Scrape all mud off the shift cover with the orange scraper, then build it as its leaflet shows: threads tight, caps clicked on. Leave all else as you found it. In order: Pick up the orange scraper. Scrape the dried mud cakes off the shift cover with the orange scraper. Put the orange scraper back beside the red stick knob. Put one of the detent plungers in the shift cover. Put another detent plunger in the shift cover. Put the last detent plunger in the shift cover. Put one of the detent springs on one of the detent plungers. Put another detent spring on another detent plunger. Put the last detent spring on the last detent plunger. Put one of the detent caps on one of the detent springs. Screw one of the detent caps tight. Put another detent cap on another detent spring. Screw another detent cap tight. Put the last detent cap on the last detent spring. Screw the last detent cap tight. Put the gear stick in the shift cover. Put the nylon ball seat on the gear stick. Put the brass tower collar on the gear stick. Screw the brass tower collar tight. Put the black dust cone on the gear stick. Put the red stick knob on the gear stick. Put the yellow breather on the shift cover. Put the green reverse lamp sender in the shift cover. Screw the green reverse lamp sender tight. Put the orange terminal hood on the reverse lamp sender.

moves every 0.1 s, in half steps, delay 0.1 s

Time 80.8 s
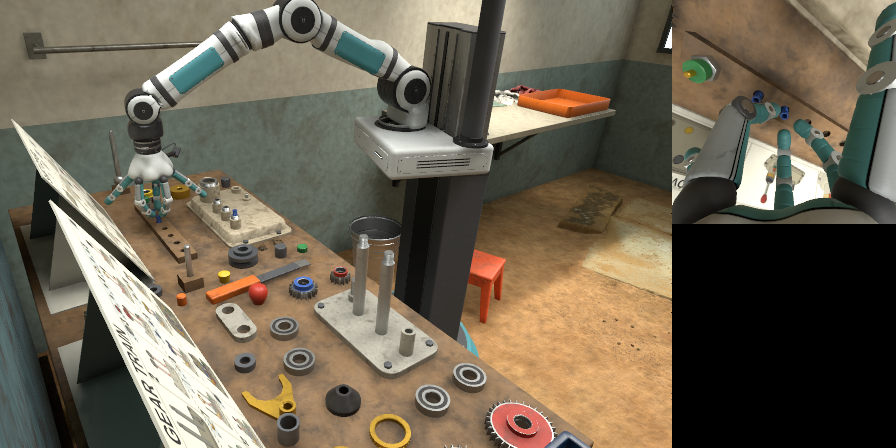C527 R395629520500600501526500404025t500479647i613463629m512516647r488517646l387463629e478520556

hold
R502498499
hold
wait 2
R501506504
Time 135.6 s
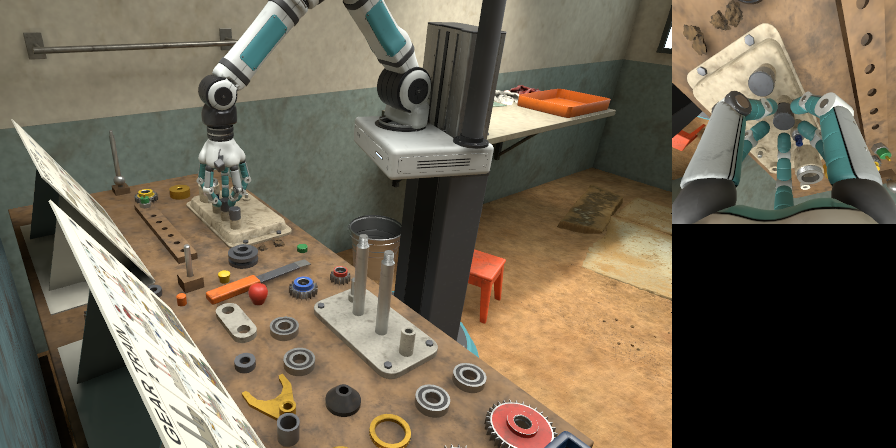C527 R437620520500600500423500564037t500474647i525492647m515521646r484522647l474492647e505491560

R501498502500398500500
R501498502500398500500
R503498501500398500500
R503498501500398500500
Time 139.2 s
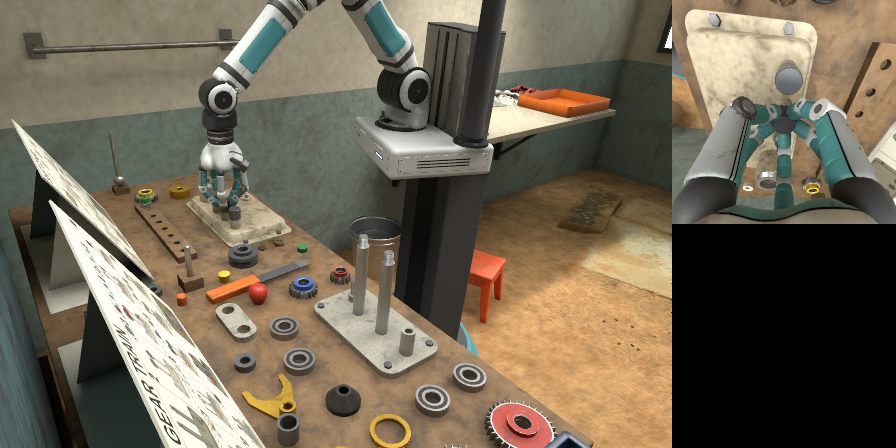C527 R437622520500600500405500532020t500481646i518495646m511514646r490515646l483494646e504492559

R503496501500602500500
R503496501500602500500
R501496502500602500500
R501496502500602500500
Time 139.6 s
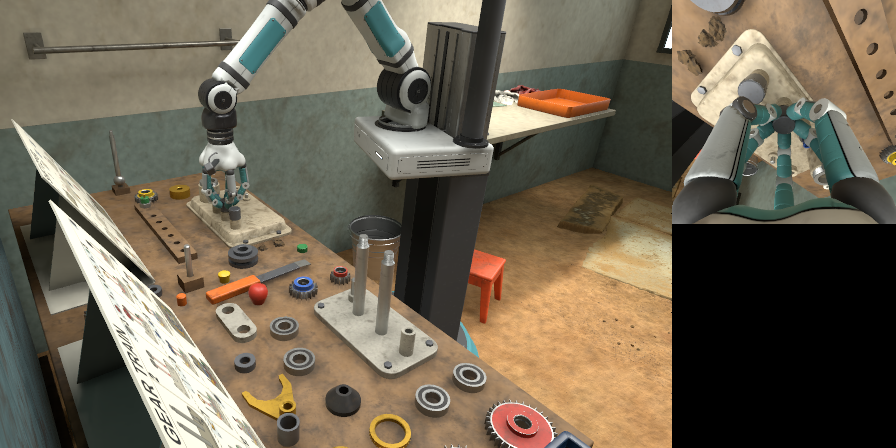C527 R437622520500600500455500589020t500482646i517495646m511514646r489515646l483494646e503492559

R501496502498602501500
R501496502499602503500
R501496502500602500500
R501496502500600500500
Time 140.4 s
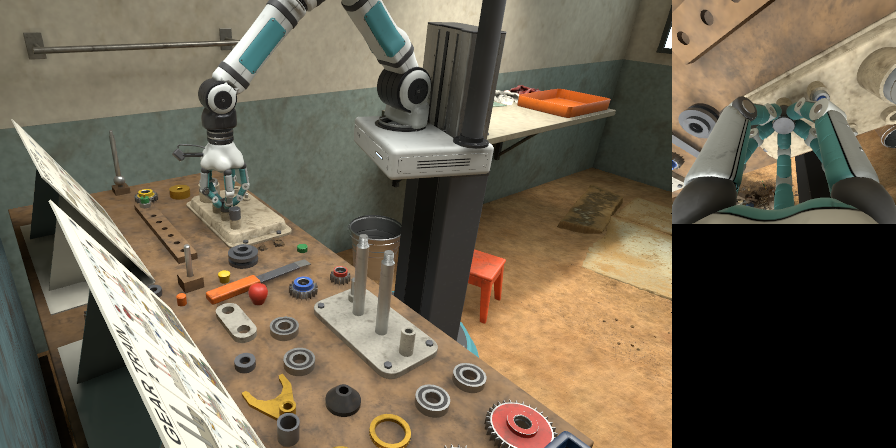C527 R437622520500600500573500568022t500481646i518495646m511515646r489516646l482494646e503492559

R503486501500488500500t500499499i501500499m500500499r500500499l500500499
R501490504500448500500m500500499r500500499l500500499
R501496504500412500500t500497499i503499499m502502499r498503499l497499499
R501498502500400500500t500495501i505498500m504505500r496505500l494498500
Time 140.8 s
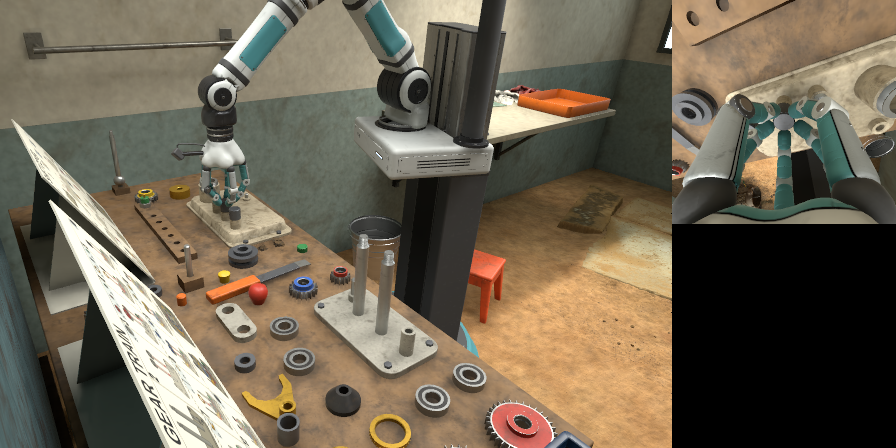C527 R437620520500600500553500585025t500479645i520495646m512517646r488517646l480494646e504491560

R503498501500398500500t500495501l494498501
R503498503500398500500i503498501m502503501
R501498504498400501500r499501501l499499501
R501498502498400501500
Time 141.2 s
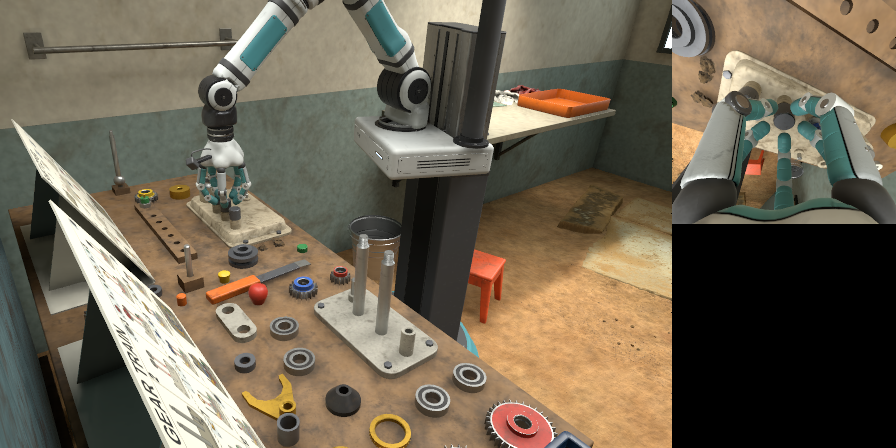C527 R437620520500600500478500598036t500474646i525492646m515521646r485522646l475492647e504491560

R501498502500398500500
R501498502500398500500
R501498502500398500500
R501498502500398500500
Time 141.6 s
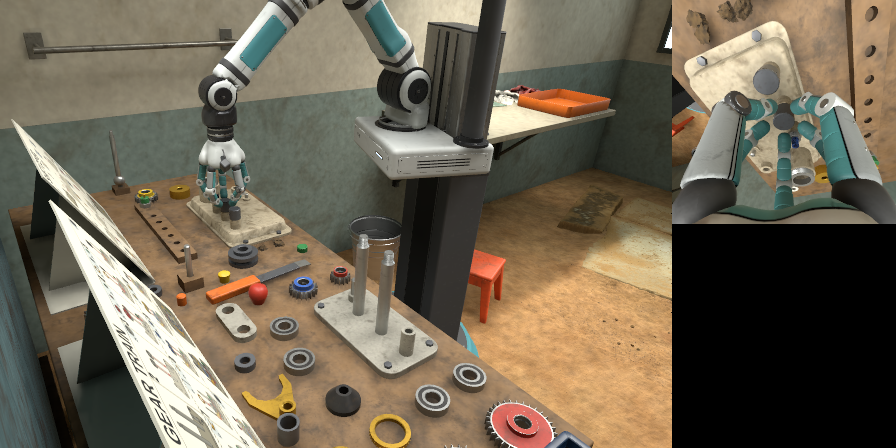C527 R437620520500600500422500562036t500474646i525492646m515521647r485522647l475491647e504491560

R503498501500398500500
R503498503500398500500
R501498504500398500500
R501498502500398500500
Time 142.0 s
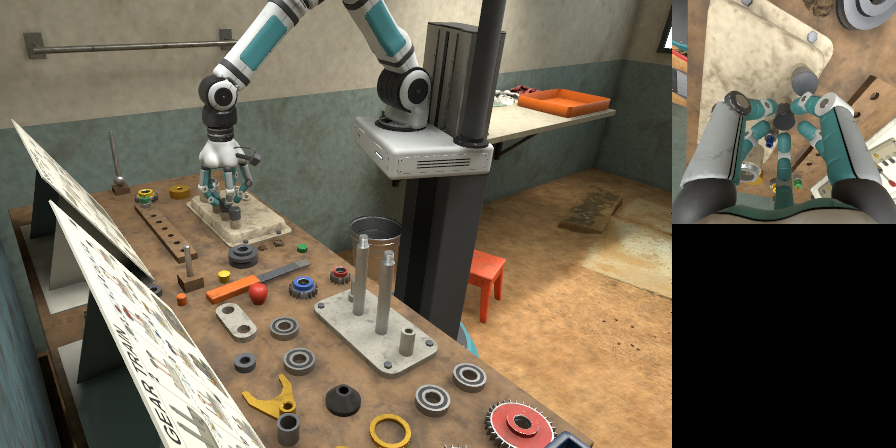C527 R437620520500600500402500479036t500474646i525492646m515521647r485522647l475491647e504491560

R501498502500400500500
R501498502500400500500
R501498502500398500500
R503498501500398500500
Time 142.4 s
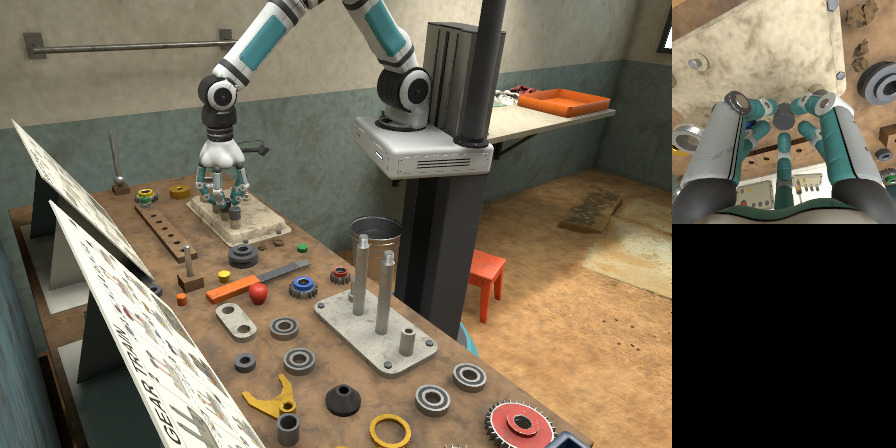C527 R437620520500600500445500417036t500474646i525492646m515521647r485522647l475491647e504491560

R503498501500398500500
R501498504500398500500
R501498504500398500500
R501498502500398500500
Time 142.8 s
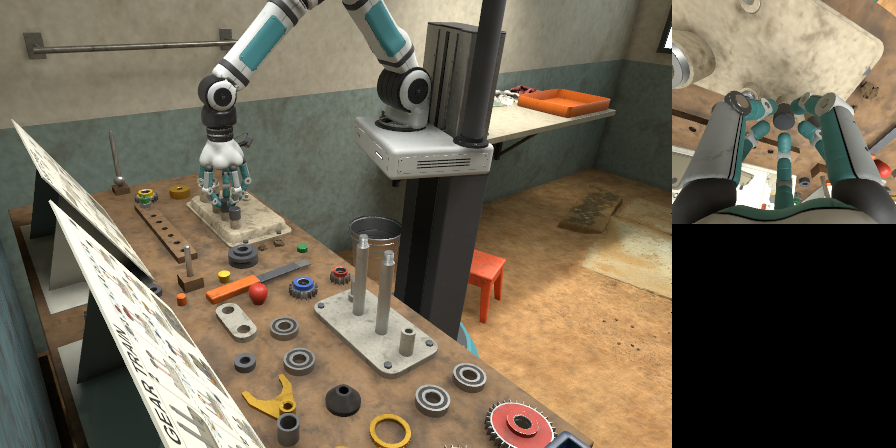C527 R437620520500600500520500402036t500474646i525492646m515521647r485522647l475491647e504491560

R503498501498406501500t500501500i499500500m499499500r501498500l502501500
R503502501498442501500t500505500i496501500m497496500r503495500l505502500
R501508504t500508500i492503500l505502500
Rt500504500i496502500m497496500r503495500l506502500
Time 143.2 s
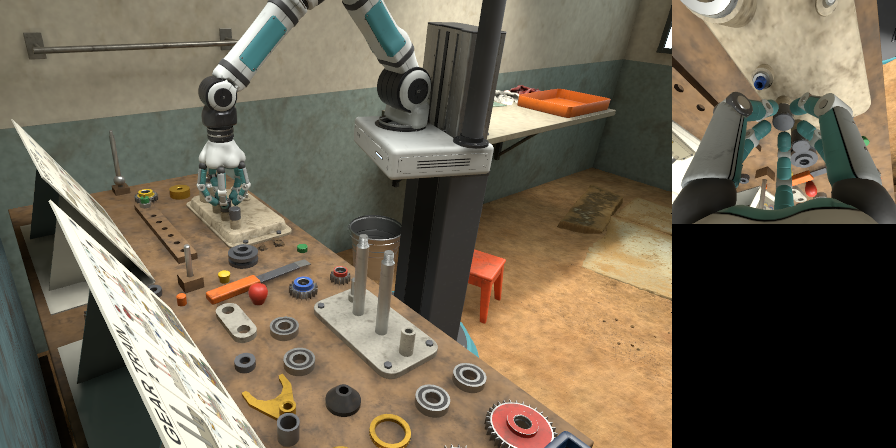C527 R437621520500600500568500427031t500477646i523492646m514519647r486519647l478492647e504491560

R501500502500500500500t500505500i495502500m497496500r503495500l506502500
Rt500499500i496501500m497496500r503495500
Rt500503499i496501498m498497498r503496498l504502498
R501500502500508500500t500508496i489503494m494491494r507491493l511504493
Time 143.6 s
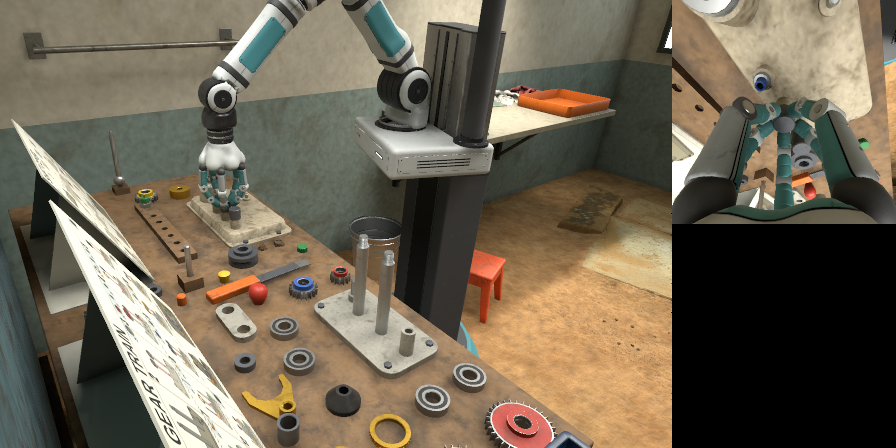C527 R437621520500600500568500427024t500480647i519494647m512516647r488516648l481494648e504492560

R501500502500544500500t500513493i483506489m490486489r511485488l518506488
R501498504500582500500t500511494i485505491m491488492r509487491l516505491
R503498503500598500500t500511494i484505491m490488492r509487491l516504491
R503496501500600500500t500512493i482506489m489487490r510485489l518505489
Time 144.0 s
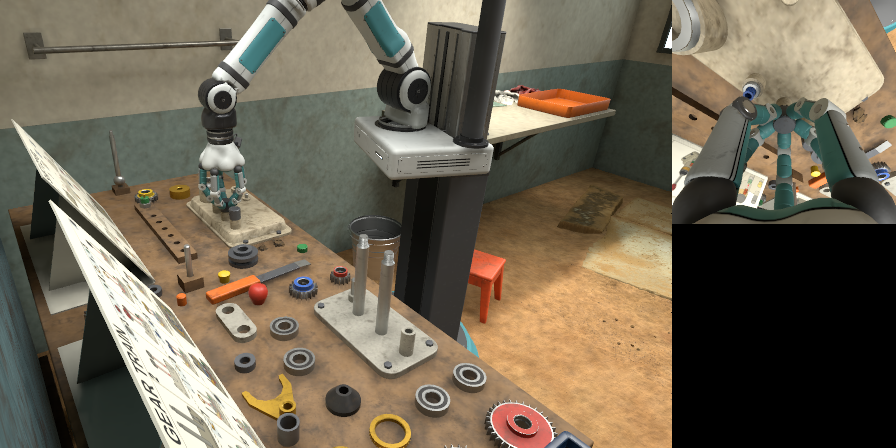C527 R437622520500600500541500409021t500481646i518494646m512514646r489515646l483495646e503492559

R503496501500602500500t500514493i480506488m488485489r512483488l520506488
R503496501500602500500t500515492i480507487m487484488r512482487l521506487
R501496502500602500500r512483487
R501496502500602500500
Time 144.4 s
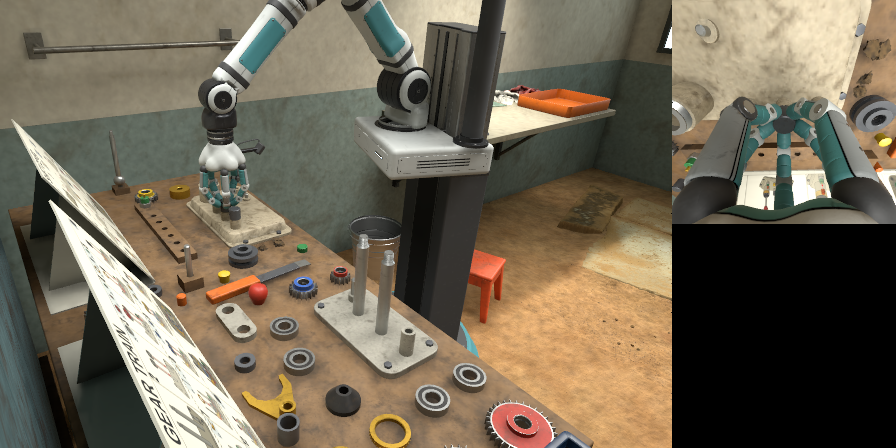C527 R437622520500600500466500406021t500482646i518494646m511514646r489515646l483494646e504492559

R501496502500602500500
R501496502498602501500
R501496502498602501500
R503496501500602500500
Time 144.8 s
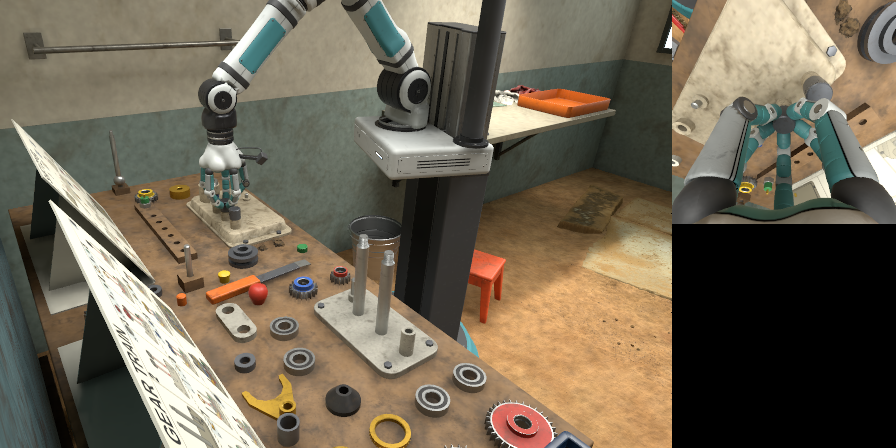C527 R437622520500600500406500466020t500482646i518495646m511515646r489515646l483494646e503492559

R501496502500602500500
R501496502500602500500
R501496502500602500500
R501496502500602500500
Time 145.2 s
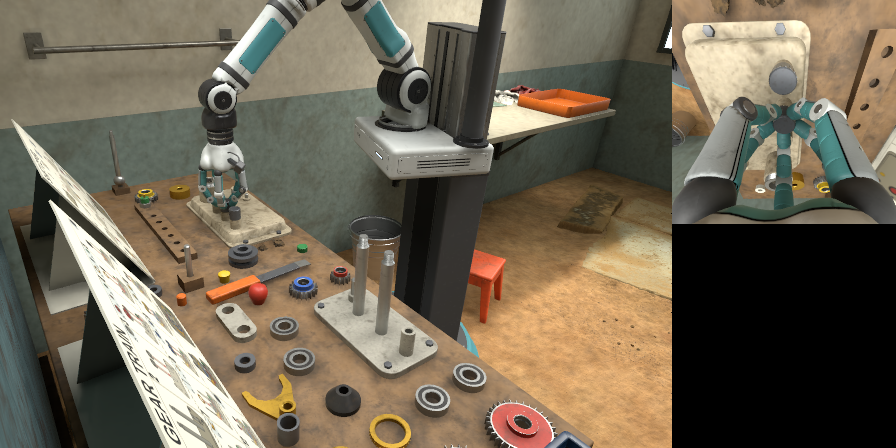C527 R437622520500600500406500534020t500482646i518495646m511515646r489515646l483494646e503492559

R501496502501602502500
R501496502501602502500
R501496502498602501500
R501496502498602501500i479505487m487485488r513484487
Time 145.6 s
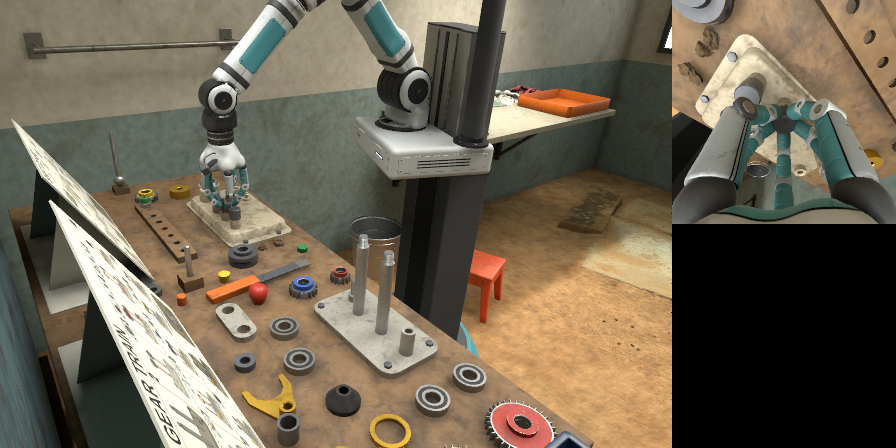C527 R437622520500600500466500594020t500482646i518495646m511515646r489515646l483494646e503492559

R501496502500602500500
R501496502500602500500
R501496502500602500500
R501496504500598500500t500512493i482505490m489487491r511485490l518504489
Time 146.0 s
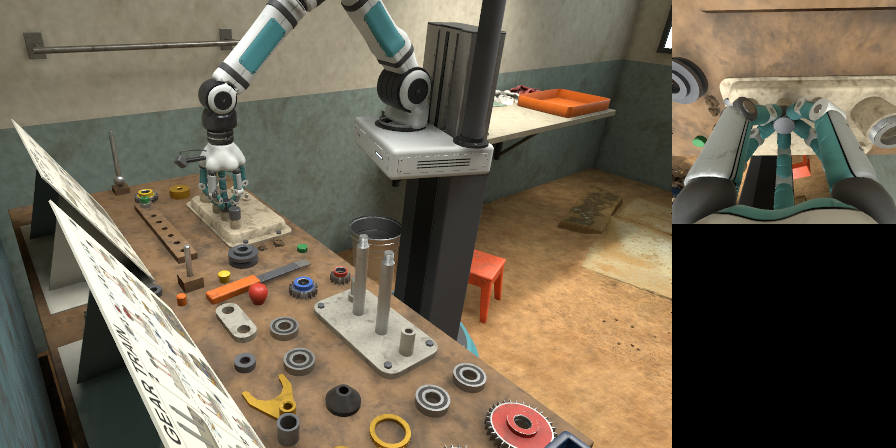C527 R437622520500600500533500594021t500482646i517495646m511515646r489515646l483494646e503492559

R501496504500566500500t500505497i492502496m495494496r505494496l508502496
R501496502500526500500t500499500i501500500m500501500r500501500l500501500
R501492502l499500500
R503486501500496500500m500501500r500500499
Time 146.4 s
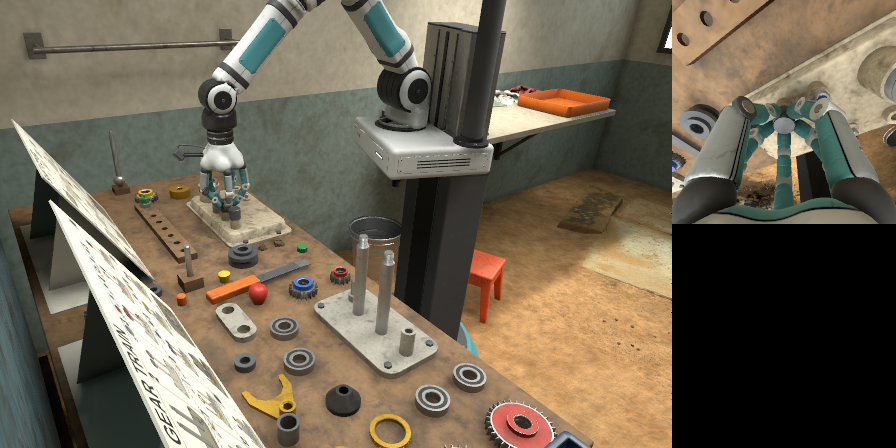C527 R437622520500600500574500567024t500480646i519494646m512516646r488517647l482494647e503492559

R503488503501464502500t500500499i500500499m500500499r500500499l500499499
R501494504501424502500t500498499i502499499m501501499r499501499l499499499
R501496502500404500500t500494500i505498500m503504500r497504500l494498499
R501498502500400500500t500494501i506498501l493498500
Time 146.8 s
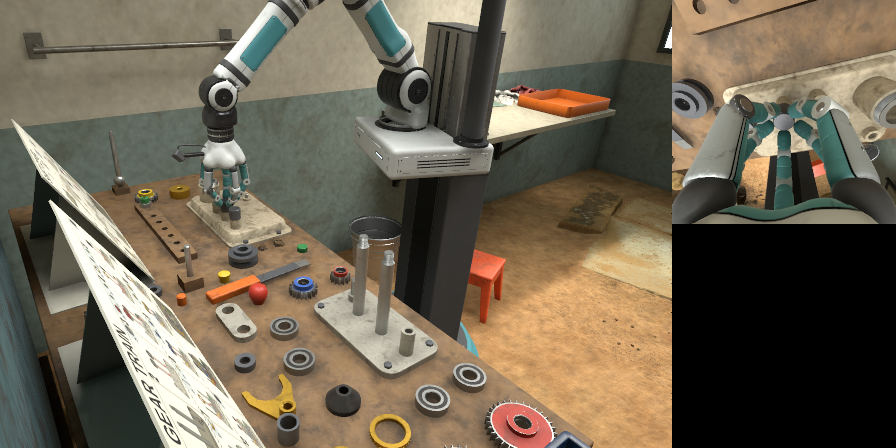C527 R437620520500600500543500590026t500479646i520494646m512517646r488517646l480493646e504491560

R501498502500398500500i504498501r497503501
R503498503500398500500l498500501
R503498503500398500500
R501498502500398500500m501501500
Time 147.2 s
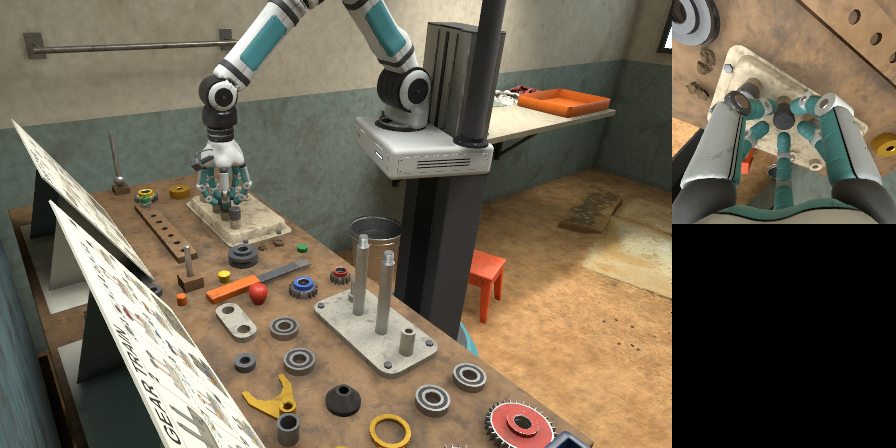C527 R437620520500600500467500594035t500473647i525492646m515521646r485521646l474491647e504491560

R501498502500398500500r500501500
R501498502500398500500
R501498502500398500500
R501498502500398500500
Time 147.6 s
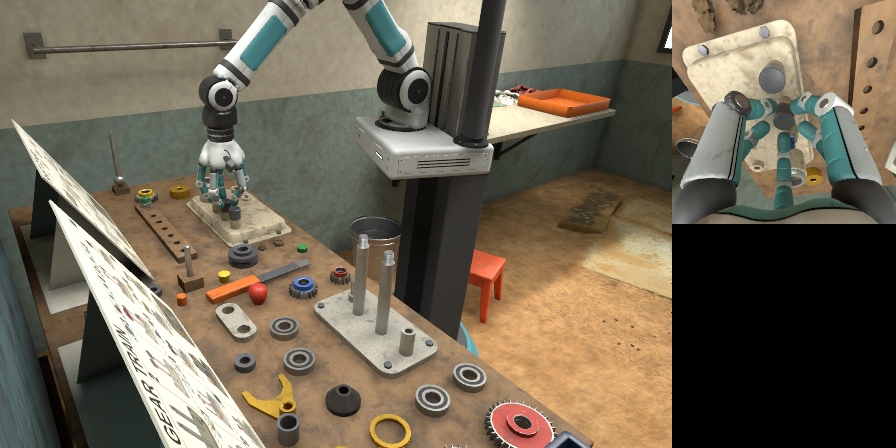C527 R437620520499600500410500544037t500473647i525492646m516521646r485521646l475492647e504491560

R501498504500400500500
R501498504500400500500
R503498501500398500500
R503498501500398500500
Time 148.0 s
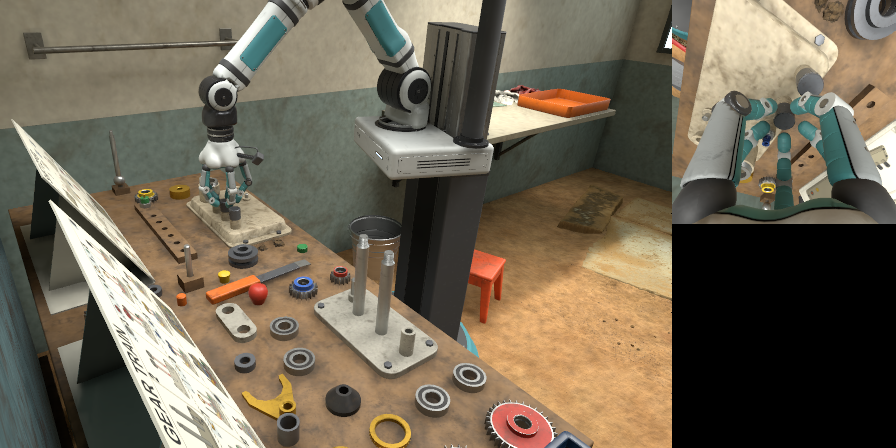C527 R437620520500600500405500468037t500473647i525492646m516522646r485521646l475492647e504491560

R501498502500398500500
R501498502500398500500
R501498502500398500500
R501498502500398500500
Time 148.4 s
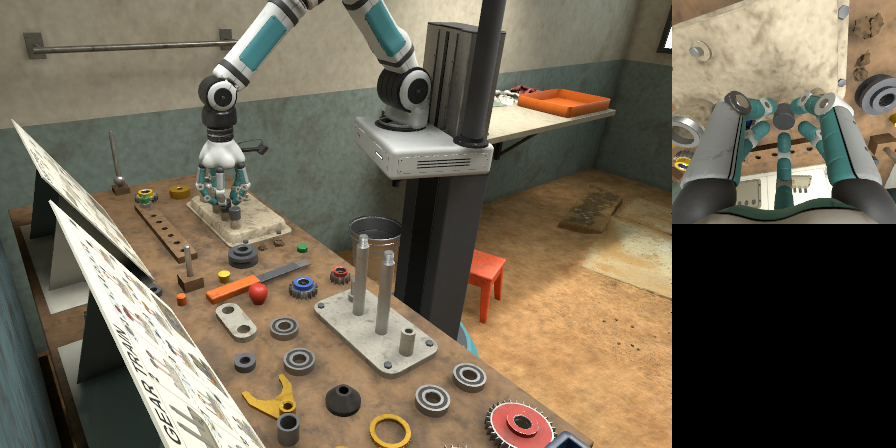C527 R437620520500600500455500411037t500473647i525492646m516522646r485521646l475492647e504491560

R501498502501398502500
R503498501501398502500
R503498501500400500500
R501498504500400500500t500501500l501500500
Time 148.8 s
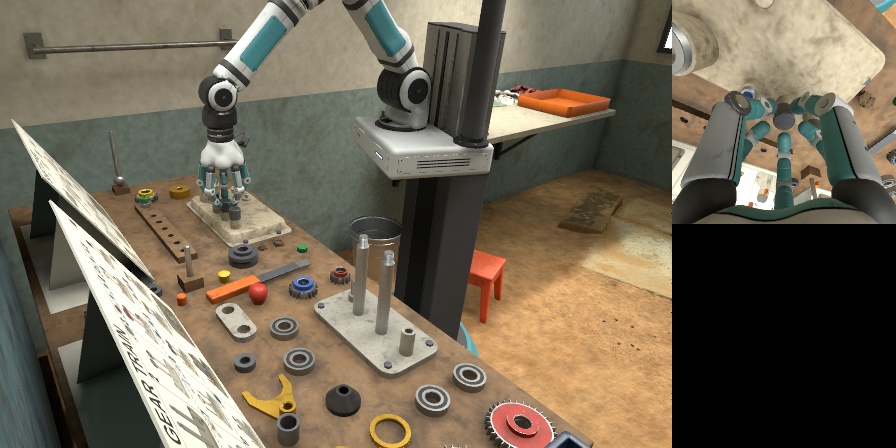C527 R437620520500600500531500405037t500473647i525492646m516522646r485521646l475492647e504491560

R501500504500426500500t500504500i497501500m498498500r502497500l505501500
R501506502500466500500t500508500i493502500m496495500r504494500l506502500
R501508502t500505500i491503500m494492500r506492500
Rt500505500i495502500m497496500r503496500l506502499
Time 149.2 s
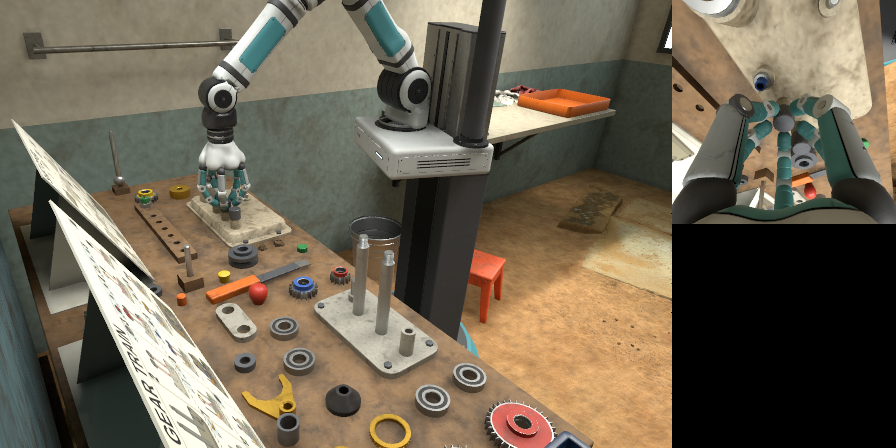C527 R437622520500600500569500427029t500479647i521493647m514519647r487518647l479493647e504492559

Rt500505500m497496500r503496500l505502500
Rt500504498i494502497m497496497r504495497l506502497
Rt500509495i486505492m492489493r509488492l512504493
R503500501500528500500t500512492i481506489m489484489r512484488l517505489
